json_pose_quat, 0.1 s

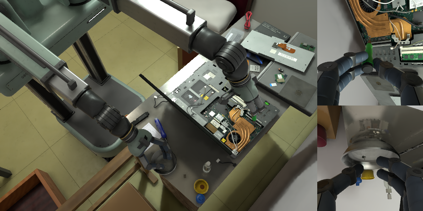R 681 -124 36, 70 10 -71, -15 99 -1, 20, tips 0 -19 146, 12 18 147, -12 18 147. L 827 171 133, 40 16 -90, -82 49 -29, 7, tips 0 11 145, 12 -11 146, -12 -13 146. Camera 864 -259 828, -36 32 -87, 78 62 -10
{"right": {"position": [0.681, -0.124, 0.036], "rotation": [0.383, -0.070, 0.921, 0.025], "gripper": 0.020, "thumb": [0.000, -0.019, 0.146], "index": [0.012, 0.018, 0.147], "middle": [-0.012, 0.018, 0.147]}, "left": {"position": [0.827, 0.171, 0.133], "rotation": [0.219, -0.505, 0.834, -0.038], "gripper": 0.007, "thumb": [0.000, 0.011, 0.145], "index": [0.012, -0.011, 0.146], "middle": [-0.012, -0.013, 0.146]}}

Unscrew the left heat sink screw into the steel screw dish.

{"left": {"position": [0.827, 0.175, 0.133], "rotation": [0.251, -0.224, 0.941, -0.024], "gripper": 0.000, "thumb": [0.000, -0.004, 0.138], "index": [0.012, -0.002, 0.143], "middle": [-0.012, 0.000, 0.141]}}
